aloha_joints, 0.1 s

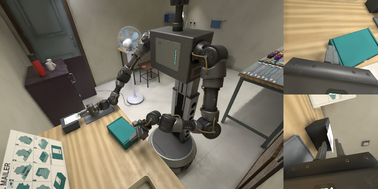R joints 38 20 -76 40 45 -12 -23, 748 -331 877, 99 -12 -7, 7 -1 100, 28. L joints 11 22 -30 112 -29 -62 48, 527 132 901, 65 -27 -71, -38 -92 0, 0. Torso joints 849. Base. Camera 690 583 1584, -41 -69 -60, -83 56 -8
[0.201, 0.376, -0.526, 1.962, -0.514, -1.090, 0.835, 0.00, 0.663, 0.350, -1.334, 0.705, 0.787, -0.211, -0.398, 0.25, 0.849, 0.000, 0.000, 0.000]

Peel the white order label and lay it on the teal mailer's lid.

[0.200, 0.376, -0.526, 1.962, -0.513, -1.090, 0.834, 0.00, 0.671, 0.335, -1.328, 0.671, 0.775, -0.198, -0.388, 0.25, 0.849, 0.000, 0.000, 0.000]
